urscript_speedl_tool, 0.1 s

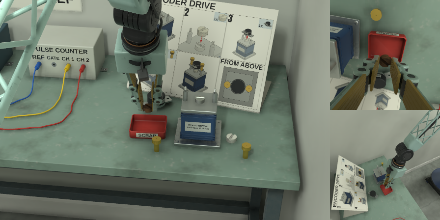R -46 809 1243, 4 94 35, -100 1 9, 26. Base. Camera 909, 0 56 83, 100 0 0

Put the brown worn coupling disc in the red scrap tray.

speedl(in_tool([0.016, 0.004, 0.024, -0.03, 0.00, -0.13]), a=5)
rq_move(255)
set_base([0.000, 0.000, 0.00])
